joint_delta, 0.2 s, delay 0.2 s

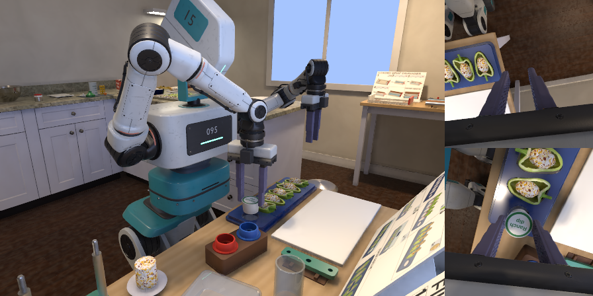R joints 146 7 -124 115 -38 57 -30, 318 -17 73, 0 0 -100, 97 24 0, 52. L joints 163 81 -128 118 -64 115 -141, 300 390 168, 1 0 -100, 1 100 0, 36. Torso joints 207. Base. Camera 777 -646 466, -64 71 -29, 74 67 -1

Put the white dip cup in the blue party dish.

R481485482517475459517497 B500500500
